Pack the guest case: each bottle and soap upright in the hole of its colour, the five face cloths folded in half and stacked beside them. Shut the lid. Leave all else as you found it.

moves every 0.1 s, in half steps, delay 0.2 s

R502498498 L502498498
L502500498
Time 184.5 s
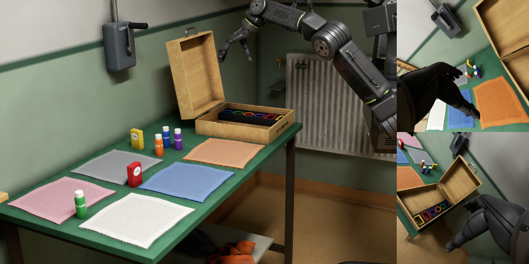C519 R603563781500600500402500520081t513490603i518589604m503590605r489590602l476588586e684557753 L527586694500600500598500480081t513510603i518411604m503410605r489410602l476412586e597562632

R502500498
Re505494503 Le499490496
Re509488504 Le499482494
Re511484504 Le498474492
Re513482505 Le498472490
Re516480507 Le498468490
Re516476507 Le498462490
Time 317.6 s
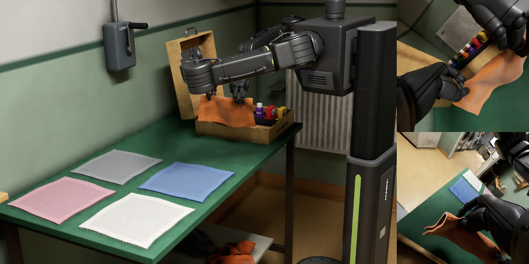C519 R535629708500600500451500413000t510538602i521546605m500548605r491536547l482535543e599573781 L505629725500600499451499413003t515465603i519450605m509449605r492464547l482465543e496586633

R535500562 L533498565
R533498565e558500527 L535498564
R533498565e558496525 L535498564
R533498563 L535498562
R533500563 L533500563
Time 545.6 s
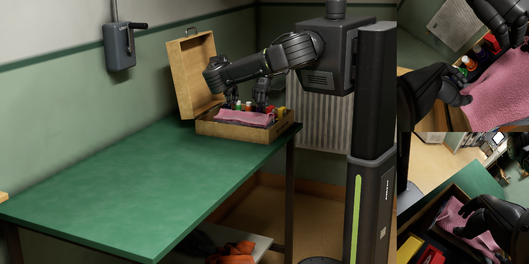C519 R560646749501600502451502413029t513519605i520560605m505560605r491533555l481534549e640593789 L526646764495600493451491413028t512481604i520440605m505441605r492466556l482468550e510598673

R503482485 L492482479504500497500
R502488489 L495488487
R502492491
L499496496
hold
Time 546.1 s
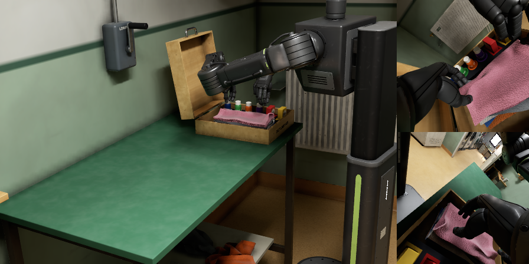C519 R561642746500600500451500413029t513519605i520560605m505560605r491533555l481534549e640592789 L524642760497600496451495413028t512481604i520440605m505441605r492466556l482468550e507597668

hold
L498498490
L495496483e491494487
L487494466502500498500e484496469
R500500498500500502500 L480490451
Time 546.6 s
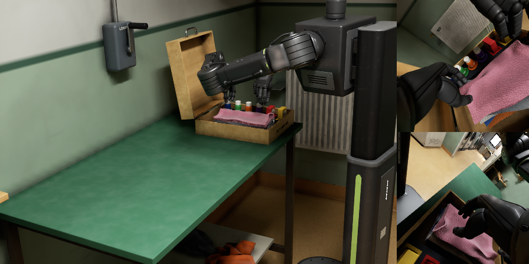C519 R561641746500600500451500413029t513519605i520560605m505560605r491533555l481534549e640592789 L523641759497600495451495413028t512481604i520440605m505441605r492466556l482468550e507597667

L470488433504500497500
L463486416505500497500
R502498498500500500500 L461486406505500497500
Re494494501 L462488400t500501500i500499500m500499500
L465490397502500498500
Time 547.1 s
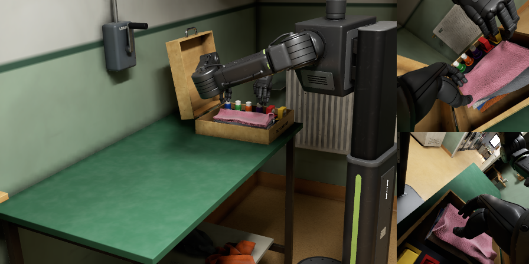C519 R561642746500600500451500413029t513519605i520560605m505560605r491533555l481534549e640592789 L517639746499600499451498413028t512481604i520440605m505441605r492466556l482468550e501597653

L469494396502500498500t500502500i500498500m500498500
L473496395
L477498394t500502500i500498500m500498500
L479498394e501480402
L479500396t500502500m500498500e505476405
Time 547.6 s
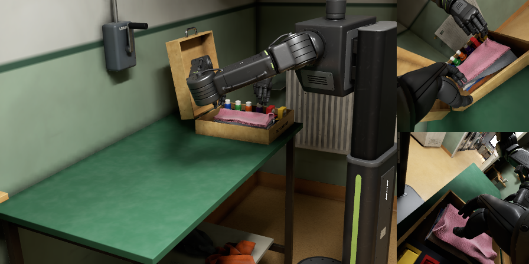C519 R561641746500600500451499413029t513519605i520560605m505560605r491533555l481534549e640591789 L511638725500600501451500413032t512483604i520438605m505438605r492466556l482468550e499596631

L482500408
L484500422
L491500443
L493498463
L498498480
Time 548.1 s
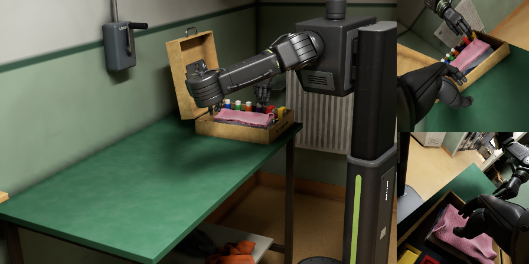C519 R561641746500600500451500413029t513519605i520560605m505560605r491533555l481534549e640591789 L507638706500600500451500413035t512484604i520437605m505437605r492466556l482468550e501592614

hold
L501500496
hold
hold
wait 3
L502498502
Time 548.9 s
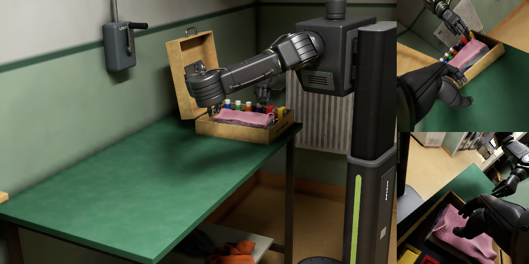C519 R561641746500600500451500413029t513519605i520560605m505560605r491533555l481534549e640591789 L506638704500600500451500413035t512484604i520437605m505437605r492466556l482468550e501591612

hold
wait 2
R500494498500502500500
R498486498498506502500
R494470499499512504500
R490456502498518509500t500499500i500501500m500501500
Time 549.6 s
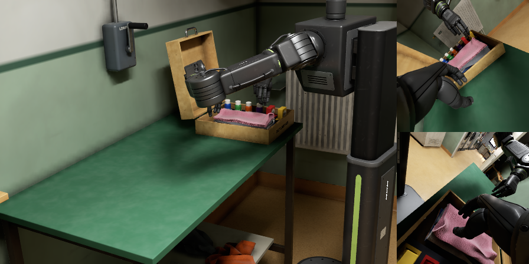C519 R560640746499600499449499414029t513519605i520560605m505560605r491533555l481534549e640591789 L506638705500600500451500413035t512484604i520437605m505437605r492466556l482468550e501591612

R484438503496528511500
R478424504495534513500i500501500
R473416505493538516500t500499500i500501500
R469416506493538516500t500499500i500501500m500501500
R463418509493540516500
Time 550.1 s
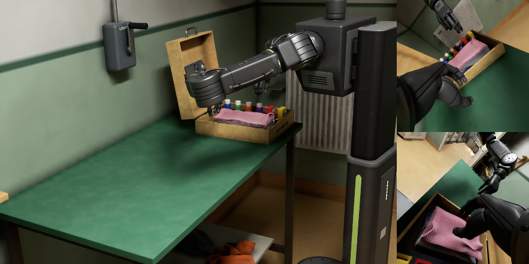C519 R556627747491600497433492427031t512518605i520561605m505561605r491533555l481534549e643587790 L506638705500600500451500413035t512484604i520437605m505437605r492466556l482468550e501591612

R462420512493540516500t500498500i500501500m500502500
R456422515493540518500i500501500m500501500e493472505
R454426515493540518500i500502500m500501500
R452426516493540518500
R452428516493540516500t500499500m500501500
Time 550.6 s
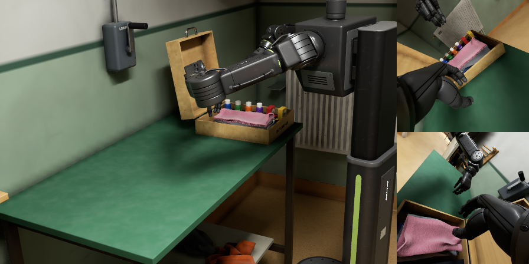C519 R546611750479598497416480449034t512516605i520563606m505563605r491533555l481534549e643582791 L506638705500600500451500413035t512484604i520437605m505437605r492466556l482468550e501591612

R452426516493540516500i500501500
R452428516495540517500t500498500i500501500m500502500
R450426516495540517500
R451428518493540518500t500498500i500501500
R449428520493540518500i500501500
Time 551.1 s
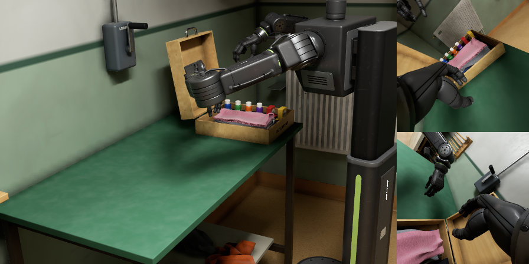C519 R535596753468595501408469476038t512514605i520564606m505565606r491533555l481534549e637579792 L506638705500600500451500413035t512484604i520437605m505437605r492466556l482468550e501591612

R448428525493540518500t501498500i500502500m500501500
R445430531495540515500
R442430536495540515500m500502500
R438432545495540517500t500499500
R433432552495540517500t500499500i500501500
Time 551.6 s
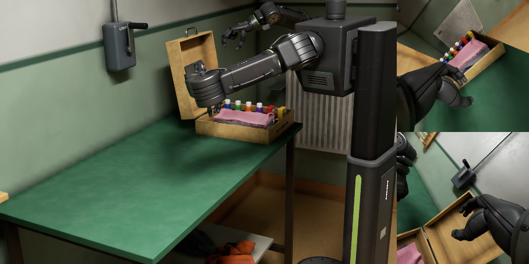C519 R523581760459591507409458504041t513513605i520566605m505566606r491533555l481534549e627576791 L506638705500600500451500413035t512484604i520437605m505437605r492466556l482468550e501591612

R432434556493540518500e438476484
R430436559495540515500t500499500i500501500m500501500
R429444561495536515500i500501500
R425452566496532513500
R422466571498526511500
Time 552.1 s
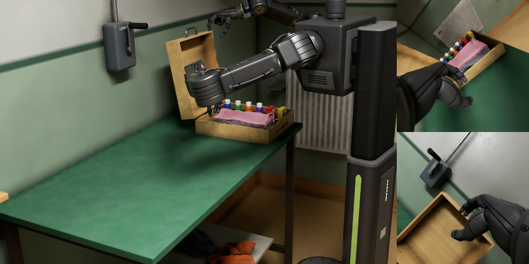C519 R510569771452587514418450527043t513512605i520567605m505567606r491533555l481534549e614571788 L506638705500600500451500413035t512484604i520437605m505437605r492466556l482468550e501591612

R423478575498520509500
R432490567499516506500
R442496558501512506500
R460498543
R475500527501504504500
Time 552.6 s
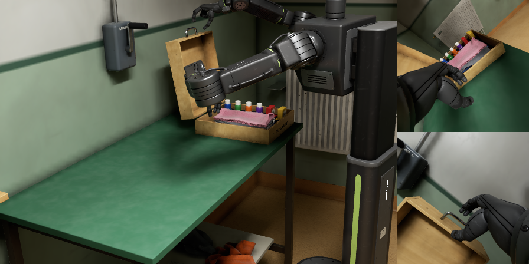C519 R493564786450584520426447541044t513511605i520567605m505568606r491533555l481534549e602569782 L506638705500600500451500413035t512484604i520437605m505437605r492466556l482468550e501591612

R489500515500502502500
R497500507
hold
hold
hold
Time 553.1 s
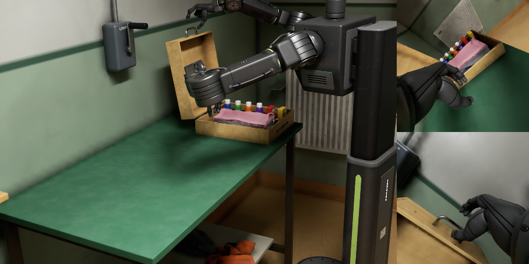C519 R490564789449584521427446541044t513511605i520567605m505568606r491533555l481534549e599569781 L506638705500600500451500413035t512484604i520437605m505437605r492466556l482468550e501591612

hold
hold
R504498501e500492500
hold
hold
R504498501
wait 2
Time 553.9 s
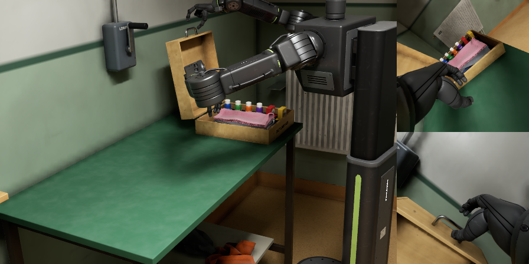C519 R490564789449584521427446541044t513511605i520567605m505568606r491533555l481534549e600568781 L506638705500600500451500413035t512484604i520437605m505437605r492466556l482468550e501591612

hold
Rm500499500
hold
R502502500t500503500i500498500m500498500l501499501
R500504500t500508499i500496499m500496499r500501499l501499500
R498508500t500504500i500496500m500496500r500500501l501499501
R496510503t500506499i500497500m500496499r500501500
R496510503t500501500m500498500r500500501
R496510503
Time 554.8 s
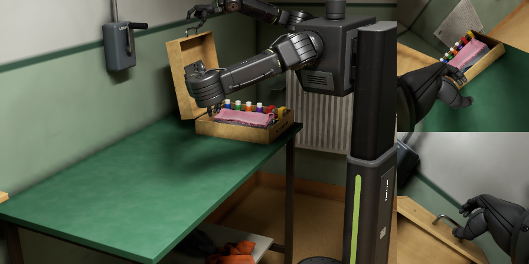C519 R490566789450584521427446541034t513517604i520564605m505563605r491534555l482532550e599568781 L506638705500600500451500413035t512484604i520437605m505437605r492466556l482468550e501591612

R496510503t500506499i500496499m500497499r500500499l500501499
R496512503t500501500i500497500m500497500r501500500l500501500
R495512503t500503500i500496500m500496500r501500500
R495512503t500502501i500496501m500497501r500500501l500500501
R496510501t500498500i500501500m500501500
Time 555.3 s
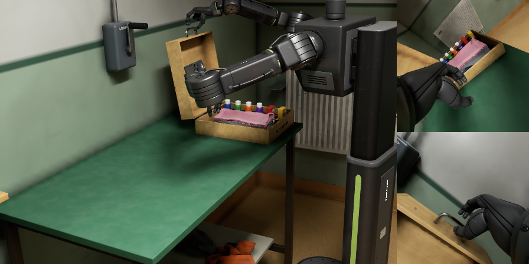C519 R488568790449584521427446541027t513520604i520560605m505559605r492534555l482533550e599570780 L506638705500600500451500413035t512484604i520437605m505437605r492466556l482468550e501591612

R498508500t500504499i500498499m500498499r499500499l500500499
R500504500t500502500i500497500m500497500r499500500l500499500
R500502500t500507499i499495499m500496499r500500499l500500499
R502500500t501512497i499493499m500494499r500500498l500500498
Rt500498501i500500501m500500501r501500500l501500500
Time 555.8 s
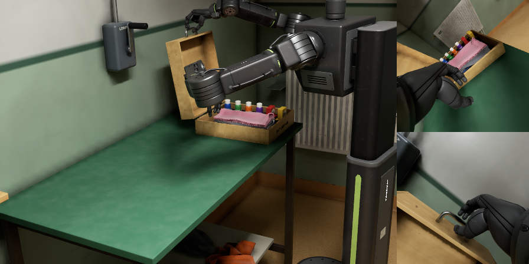C519 R487570790450584521427446541017t513525604i520555605m505555604r491534555l482533550e598570780 L506638705500600500451500413035t512484604i520437605m505437605r492466556l482468550e501591612

Rt500499501i500500501m500500501
Rt500503500i500498500m500498500r500500499l500500499
R502500502t499499501i500498500m500499500r500500501l500500501
R502502502t499500500i500498500
R500504502t500504499i500497499m500497499r500501500l501500500
R500504500t500502500i500497500m500497500r499500500l500500501
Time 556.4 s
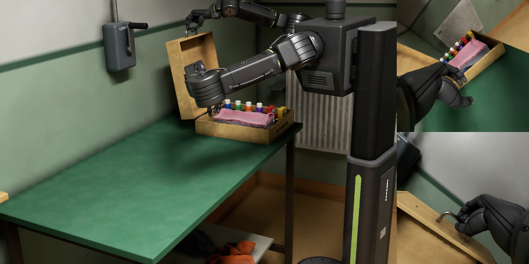C519 R487570790450584521427446541012t513528604i519552605m505553605r492533555l482533549e598571780 L506638705500600500451500413035t512484604i520437605m505437605r492466556l482468550e501591612

R500504500t500504499i500498499m500499499l500500499
Rt501509497i499495499m500497499r500500498l500500498
R502502500t502518493i499491497m500492497
Ri499491497
Rr500500498l501500498
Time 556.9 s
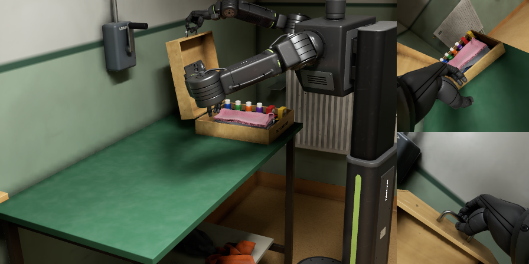C519 R486571791450584521427446541005t513532603i519549605m505550604r492534554l482533549e597571779 L506638705500600500451500413035t512484604i520437605m505437605r492466556l482468550e501591612

R504496499i499492497r500500498
Rt501513495i499494498r500500498l501500498
Rt501511496m499498499r500500498l500500498
Rt501510497i499495499r500500498
Rt500508497i499496499m500499500r500500498l500500498
Rt500506498i499497499m501500500r500501498l500501498
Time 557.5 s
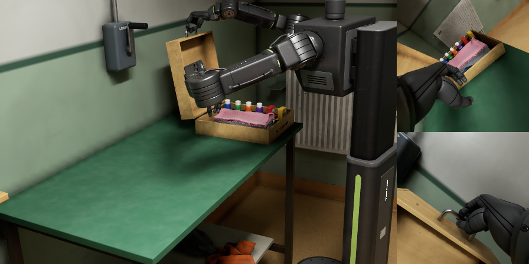C519 R486572791449584521427446541000t513534603i520546605m505546603r492534550l482533545e597571779 L506638705500600500451500413035t512484604i520437605m505437605r492466556l482468550e501591612

Rt500504498i499498499m500501500
Rt500502499i500499499m500501500
Rm500501501r499501499l500501500
Rt500504499r499501500
Rt500507498i499497499m500498499
R506496499r500501499
R506494499t500506498
Ri500497499m500499500l500500499
Rt500505498
Rt500505499
Rt500504499i500498500m499500500
Rt500504499m500501500r500500501l500500501
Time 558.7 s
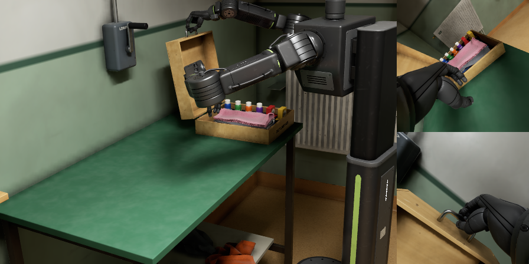C519 R486572791450584521427446541002t513532604i520547605m505547604r492536547l482535543e597571779 L506638705500600500451500413035t512484604i520437605m505437605r492466556l482468550e501591612

R506496499t500502499i500499500
R507496496t500501500m500501501r500499502l501500502
R513496493500500502500i499500500r500499503l501499502
R520494490t500501500m500501500r500499503l501499503
R528492486503500504500t500500499m500501500r500499503
R535492483503500504500l500499502
R541492480503500505500i501500500r500500502l500500502
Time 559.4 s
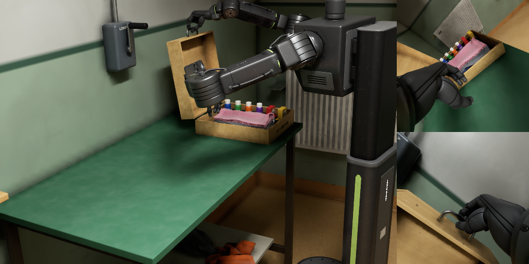C519 R488571789449583521427445541005t513531604i519548606m505549605r492535551l482534546e599572781 L506638705500600500451500413035t512484604i520437605m505437605r492466556l482468550e501591612

R542492477503500505500t500502500i500499499
R544492477503500505500t501506499i500496499m500497499r500500499l500501500
R546492475503500505500t501509498i499494498m500496498r500500498l500500498
R546494475i499495498e534506516
R546494475503500505500t500505498m500498499r500500498l500500498e531504514
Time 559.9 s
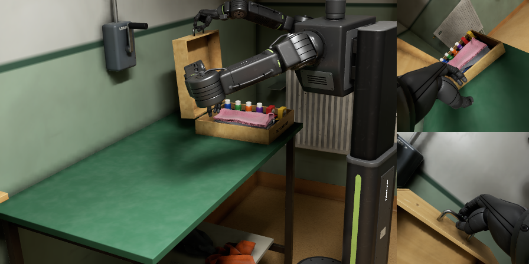C519 R496570785445581523430441540003t513533604i520548605m505548605r492534552l482534547e606574784 L506638705500600500451500413035t512484604i520437605m505437605r492466556l482468550e501591612

R546496475503500505500t500503499i500497499m500499500r500500498l501501498e529504513
R546496476503500505500t500502499i500498500r500501498
R546498475501498506500r500501500l501500500
R544498477503498505500m500501500
R544500477t500502499i500499499r500500502l500499502
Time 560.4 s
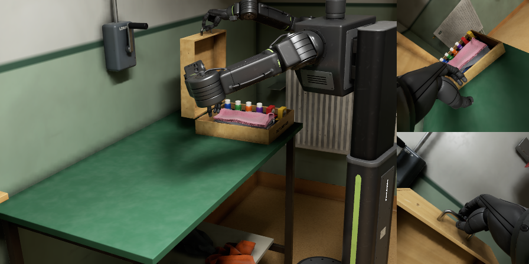C519 R506569780442577525433437538003t513532604i520547606m505548605r492535549l482534545e612576787 L506638705500600500451500413035t512484604i520437605m505437605r492466556l482468550e501591612

R546500475503500505500t500501500
R546502475503500505500i500499500r500499502l500499502
R546502475503500505500t500504499i499498500m500499500l500500501
R542502477503500505500t500506498m500498499r499500500
R537504480t500504499l500501499
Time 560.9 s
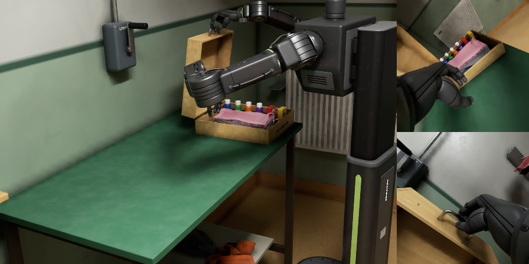C519 R514569775439574527435433537004t513532604i520548606m505548605r492534552l482533547e619578789 L506638705500600500451500413035t512484604i520437605m505437605r492466556l482468550e501591612

R531504484t500503499m500499500e522502506
R524502487500500502500t500502499i500499499m500500501
Rt500501500r500500501l501499501
R509498496
Rt500501500
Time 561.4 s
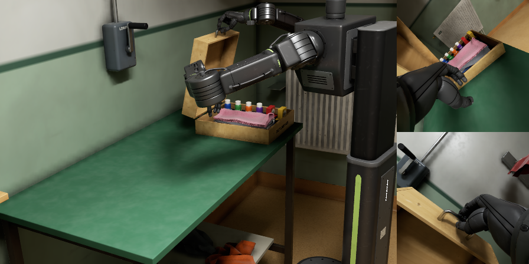C519 R519570772437573527436432536004t513531604i520547605m505548605r491535551l482534546e623579790 L506638705500600500451500413035t512484604i520437605m505437605r492466556l482468550e501591612

Rm500501500r500500501l500500501
Rt500501500r500500501l500500501
Rr500500502
Rl500500501
Rt500501500
R502500500
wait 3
R502500500
R500500500 B499500500
R498500500 B498500500
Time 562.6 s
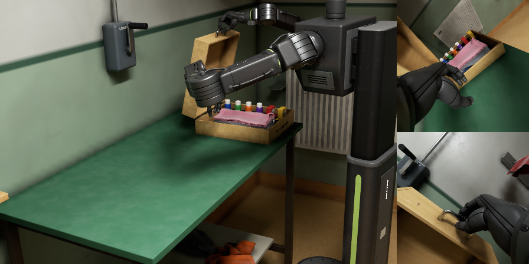C519 R519570772438573527436432536005t513531605i520547605m505549605r491534554l482533549e623579790 L506638705500600500451500413035t512484604i520437605m505437605r492466556l482468550e501591612

R496498503 B496500500
R495498505 B495499500
R491496506 B494499500
R489498508 B493499500
R486498511 B492499500
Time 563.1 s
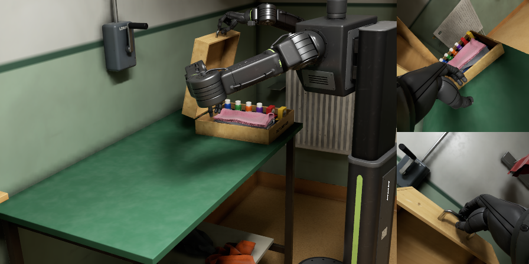C519 R519571772438573527436432536004t513531605i520547605m505549605r491534554l482533549e624580788 L508638704500600500451500413035t512484604i520437605m505437605r492466556l482468550e503591611

R484498511 B491499500
R482498514 B489499500
R480498514 B488499500
R478498515 B488499500
R475498517 B487498500
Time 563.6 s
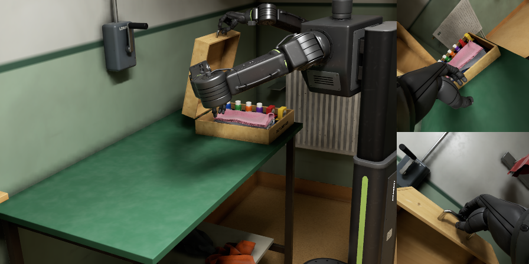C519 R519571772438573527436432536005t513531605i520547605m505549605r491534554l482533549e626580785 L512638701500600500451500413035t512484604i520437605m505437605r492466556l482468550e507591608

R471498518 B486498500
R473498520 B485498500
R472498522 B485499500
R470498522e483494495 B485498500
R468498523 B484498500
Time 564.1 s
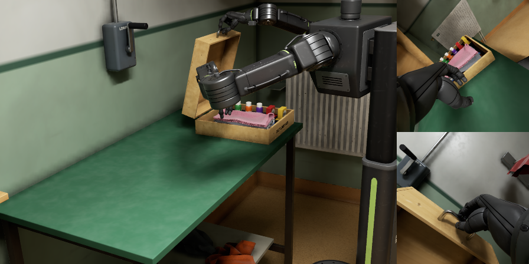C519 R520571771438573527436432536005t513531605i520547605m505549605r491534554l482533549e628580779 L518638697500600500451500413035t512484604i520437605m505437605r492466556l482468550e514591603

R468498523 B483498500
R470496522 B483498500
R468496523 B484498500
R468498523 B484498500
R466498523 B483498500
